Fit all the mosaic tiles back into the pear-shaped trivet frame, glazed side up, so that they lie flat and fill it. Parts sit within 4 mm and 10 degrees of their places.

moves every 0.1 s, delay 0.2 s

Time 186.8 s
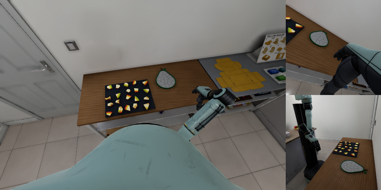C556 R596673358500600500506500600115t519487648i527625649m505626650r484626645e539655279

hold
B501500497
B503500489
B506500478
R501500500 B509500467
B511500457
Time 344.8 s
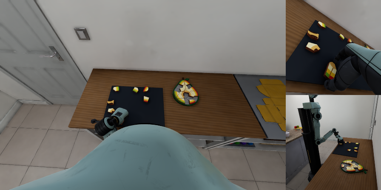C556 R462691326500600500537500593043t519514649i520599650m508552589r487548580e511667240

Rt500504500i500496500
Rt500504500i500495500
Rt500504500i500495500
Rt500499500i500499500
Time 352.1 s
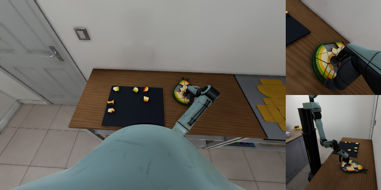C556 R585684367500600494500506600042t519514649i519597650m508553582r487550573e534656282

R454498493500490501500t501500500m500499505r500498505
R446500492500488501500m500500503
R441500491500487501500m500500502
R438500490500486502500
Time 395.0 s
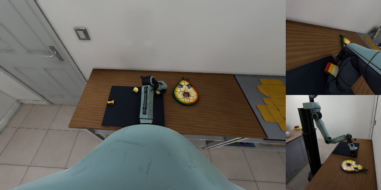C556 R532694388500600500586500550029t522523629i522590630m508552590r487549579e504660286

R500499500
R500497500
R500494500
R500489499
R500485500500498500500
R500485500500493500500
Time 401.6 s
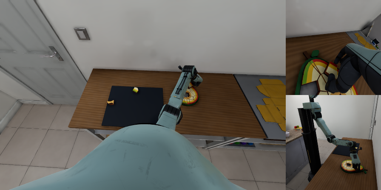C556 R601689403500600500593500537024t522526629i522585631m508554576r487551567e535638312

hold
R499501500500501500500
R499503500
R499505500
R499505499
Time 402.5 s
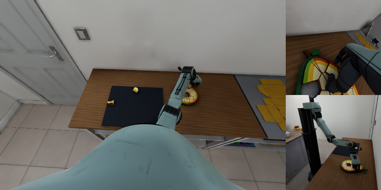C556 R601692403500600500593500536024t522526629i522585631m508554576r487551567e535639312

hold
R500500501
hold
R500499500
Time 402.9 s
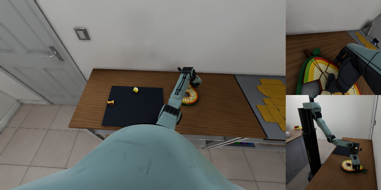C556 R601693403500600500593500536024t522526629i522585631m508554576r487551567e535639312

hold
Rt500506498i501494498
R500500500500501500500t499500500i500499500
Rt500499500i500501500
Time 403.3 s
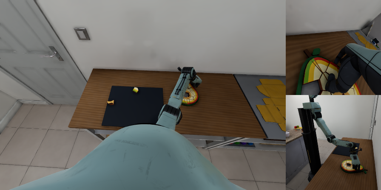C556 R601693403500600500593500536024t522526629i522585631m508554576r487551567e535639312

R500500500
Rt500498500i500502500
Rt500498500i500504500m500499506r500498505
R500498500i500503499m500499507r500499506
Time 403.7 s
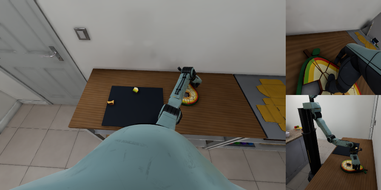C556 R601693403500600500594500535026t522525629i522586631m508554576r487551567e535638312

R500496500t500500499m500501508r500499506
R499491500m500500507r500499507
R498486499m500499506
R493485498500498500500m500499504r500499505
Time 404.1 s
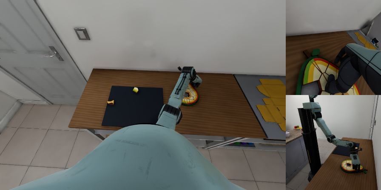C556 R601691403500600500594500535028t522524629i522589630m508553585r487550575e535638312

R484488496500496500500
R473493494500494500500m500500501
R462497491499492500500
R453499488499490500500
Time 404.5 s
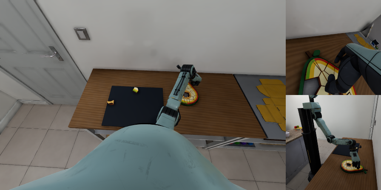C556 R592685401500600500591500542027t522524629i522589630m508552589r487549580e531643309

R447500487500489501500
R444501486500488501500
R443501486499487500500
R443501486499487501500
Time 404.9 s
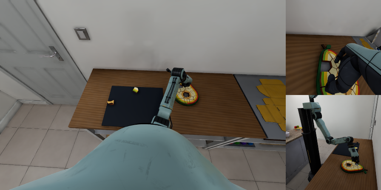C556 R572685396500600501584499555027t522524629i522589630m508552589r487549580e520653298

R443501487500487501500
R442501486500487501500
R442501486499487501500
R443500487499487501500
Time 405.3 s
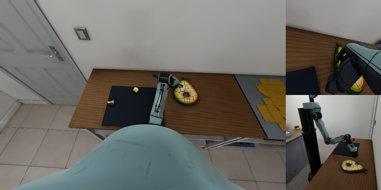C556 R547685389501600501571499570027t522524629i522589630m508552589r487549580e510660286

R443500487499488501500
R442501486499487501500
R442501486500487501500
R442501487500487501500
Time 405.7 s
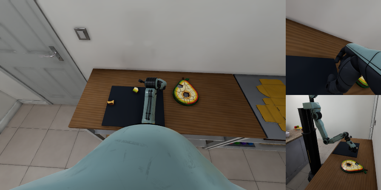C556 R522685383501600500557499582027t522524629i522589630m508552589r487549580e503663277

R442501487499487501500
R443501487499487501500
R442500487500487501500
R442500486500487501500
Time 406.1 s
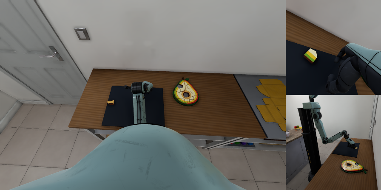C556 R497685377501600500540499592027t522524629i522589630m508552589r487549580e499665270

R442500486499487501500
R442501487499488501500
R442501487500488501500
R442501487500487501500
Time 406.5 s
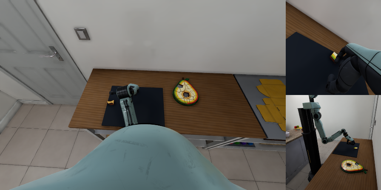C556 R472685371501600500522500598027t522524629i522589630m508552589r487549580e495666267

R442502487499487501500
R447503488499488501500
R456505490500490501500
R468508493500493501500
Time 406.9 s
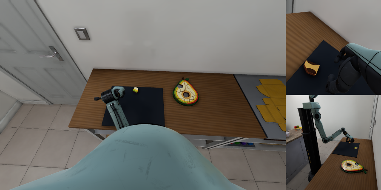C556 R448686364501600500503500600027t522524629i522589630m508552589r487549580e491665267

R480511496500495501500
R489509498
hold
hold
